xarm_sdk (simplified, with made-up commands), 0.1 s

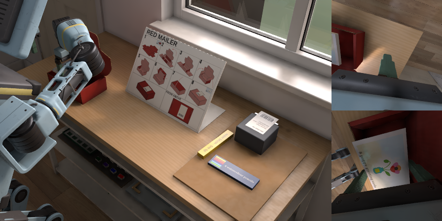R 536 83 107, 1 0 -100, 100 -4 1, 104. L 512 308 136, 0 -8 -100, 3 100 -8, 0. Base. Camera -307 -1073 1009, 61 46 -64, 60 -80 0
right.set_servo_cartesian([536.2, 83.0, 106.7, 179.2, 0.1, 88.0])
right.set_gripper_position(803)
left.set_servo_cartesian([511.9, 307.9, 135.5, -175.3, 0.0, 178.2])
left.set_gripper_position(0)
base.move(0.0, 0.0, 0.0)

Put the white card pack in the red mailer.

right.set_servo_cartesian([545.4, 80.9, 84.6, 179.5, 0.5, 87.5])
right.set_gripper_position(786)
left.set_servo_cartesian([512.0, 307.9, 135.4, -175.3, 0.0, 178.2])
base.move(0.0, -0.2, 0.0)
